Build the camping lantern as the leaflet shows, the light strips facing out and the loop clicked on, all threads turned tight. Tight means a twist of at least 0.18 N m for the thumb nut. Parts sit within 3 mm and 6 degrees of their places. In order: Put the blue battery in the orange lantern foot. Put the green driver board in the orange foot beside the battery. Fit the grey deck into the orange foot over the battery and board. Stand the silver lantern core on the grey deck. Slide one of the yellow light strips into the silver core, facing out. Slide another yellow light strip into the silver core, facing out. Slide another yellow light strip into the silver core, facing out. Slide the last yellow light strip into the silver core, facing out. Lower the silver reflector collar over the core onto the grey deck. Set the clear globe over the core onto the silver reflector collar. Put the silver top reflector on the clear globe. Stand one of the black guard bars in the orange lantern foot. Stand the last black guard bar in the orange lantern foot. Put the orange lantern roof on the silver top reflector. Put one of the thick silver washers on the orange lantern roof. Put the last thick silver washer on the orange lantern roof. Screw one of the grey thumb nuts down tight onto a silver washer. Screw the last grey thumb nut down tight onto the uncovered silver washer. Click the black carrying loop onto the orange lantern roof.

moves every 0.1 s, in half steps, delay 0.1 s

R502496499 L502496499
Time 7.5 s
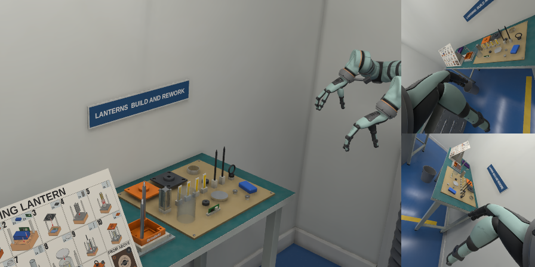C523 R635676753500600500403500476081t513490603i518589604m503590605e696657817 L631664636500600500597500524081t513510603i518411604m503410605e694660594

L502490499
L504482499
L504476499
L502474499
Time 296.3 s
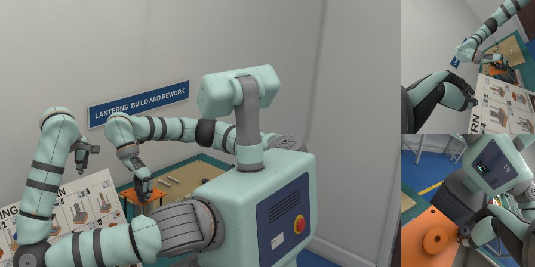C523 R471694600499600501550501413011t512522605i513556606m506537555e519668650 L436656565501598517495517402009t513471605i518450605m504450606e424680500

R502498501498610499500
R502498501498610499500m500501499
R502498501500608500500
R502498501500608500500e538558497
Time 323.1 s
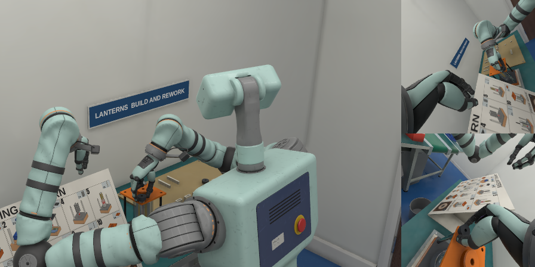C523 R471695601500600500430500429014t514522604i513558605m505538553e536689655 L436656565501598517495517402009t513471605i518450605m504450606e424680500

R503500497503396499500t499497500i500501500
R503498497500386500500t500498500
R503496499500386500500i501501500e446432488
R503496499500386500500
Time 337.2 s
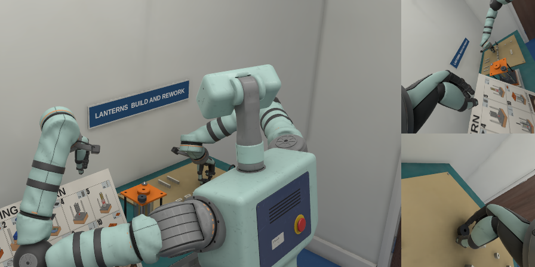C523 R519734705500600500568500573013t513522605i513558606m506536562e563649671 L436656565501599517495517402009t513471605i518450605m504450606e424680500

Rt500503499i500497499
Rt500507498i501493498m500500498
Rt500509497i501492497m500500497
Rt500510498i501491498
Rt500510498m500500497
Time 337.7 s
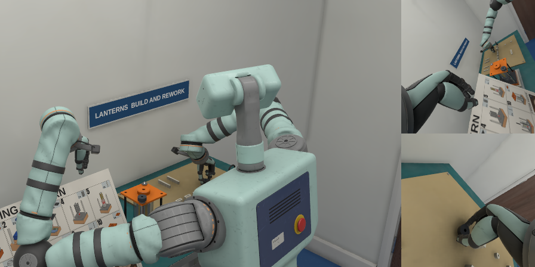C523 R519734705500600500568500573011t513523605i513556605m506536559e563649671 L436657565501599517495517402009t513471605i518450605m504450606e424680500

Rm500500497
Rt501509498
Rm500500497
R501490498
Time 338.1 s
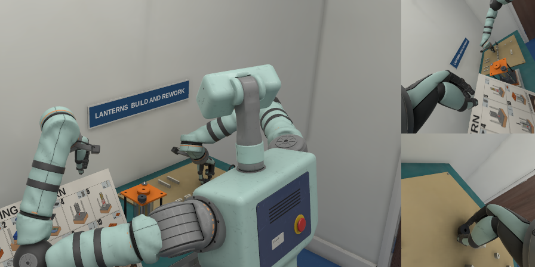C523 R519734705500600500568500573011t513524605i512557606m506536556e563649671 L436656565501599517495517402009t513471605i518450605m504450606e424680500

R501480498
R500470496m500501498
R498460490500496500500
R487444475500480500500
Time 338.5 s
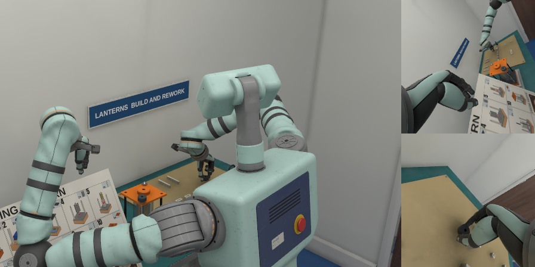C523 R518728704500600500567500574011t513524605i512557606m506537554e565646670 L436657565501599517495517402009t513471605i518450605m504450606e424680500

R477432457500464500500
R468430443500454500500
R460434432500450500500
R456440426500450500500
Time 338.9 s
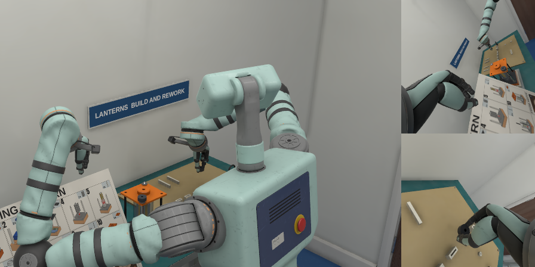C523 R511714692500600500539500592011t513524605i512557606m506538553e569636668 L437656565501599517495517402009t513471605i518450605m504450606e424680500

R453446423500448500500
R452452420498448499500
R453454418498450499500
R451458418497448501500
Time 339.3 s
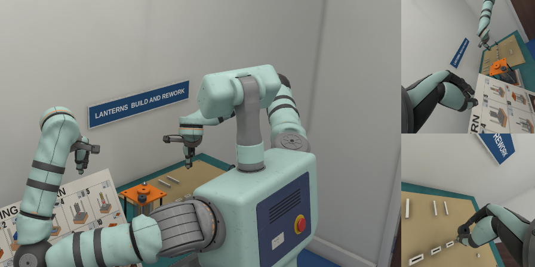C523 R501704677500600500506500600011t513524605i512557606m506538553e568632667 L436657565501599517495517402009t513471605i518450605m504450606e424680500

R450460415499448502500
R450462415500448500500
R449464417498448499500
R449468417497446501500
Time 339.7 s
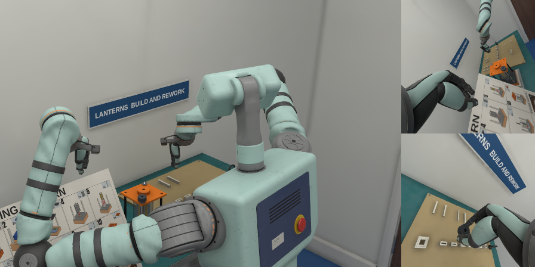C523 R489695656500600501462500592011t513524605i512557606m506538553e562626664 L436657565501599517495517402009t513471605i518450605m504450606e424680500

R450470415499446502500
R449474412499444502500
R448476414498442499500
R452482420498444499500
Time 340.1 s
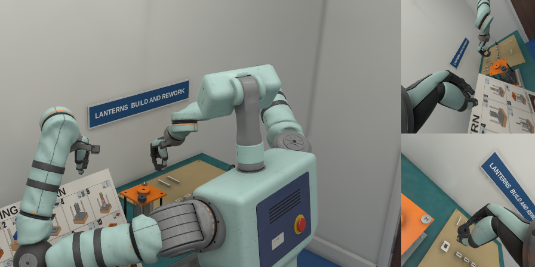C523 R477690637501600501427500568011t513524605i512557606m506538553e554624662 L436657565501599517495517402009t513471605i518450605m504450606e424680500

R458492432497448501500
R472504453497466501500
R485512474
R493512491499498502500
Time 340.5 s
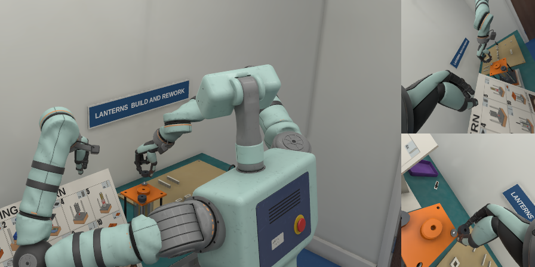C523 R470691626501600501412500547011t513524605i512557606m506538553e547625660 L436657565501599517495517402009t513471605i518450605m504450606e424680500

R501508498
R504504500497500501500
R502500501
hold
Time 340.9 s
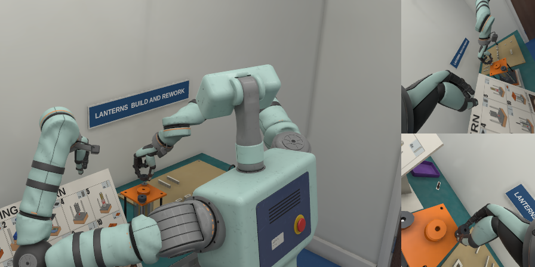C523 R470692626500600500412500547011t513524605i512557606m506538553e547626661 L436656565501599517495517402009t513471605i518450605m504450606e424680500

Rt500508498i502490498m500500499
hold
hold
hold
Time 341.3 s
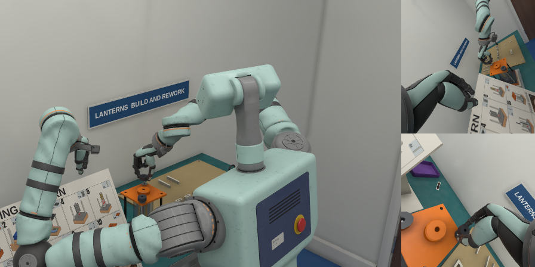C523 R470692626500600500412500547011t513523605i513556606m506537552e547626661 L436657565501599517495517402009t513471605i518450605m504450606e424680500

hold
hold
R504498500
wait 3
R504498502504500502500
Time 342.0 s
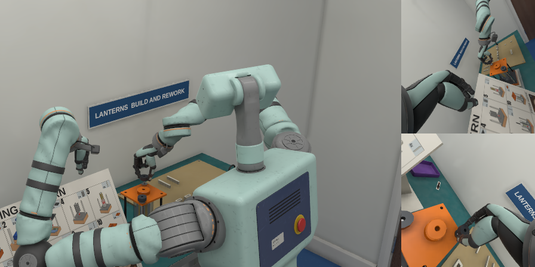C523 R470692626500600500412500547011t513523605i513556606m506537552e547626661 L436657565501599517495517402009t513471605i518450605m504450606e424680500

R504500500506500501500
R504502500
R503502499
R503500499
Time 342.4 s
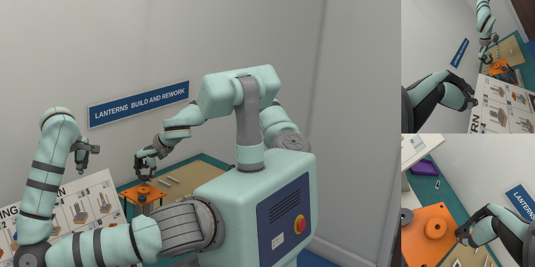C523 R470693627500600502412499547011t513523605i513556606m506537552e546626661 L436657565501599517495517402009t513471605i518450605m504450606e424680500

hold
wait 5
R503498499
R503500499499498502500
R503502499
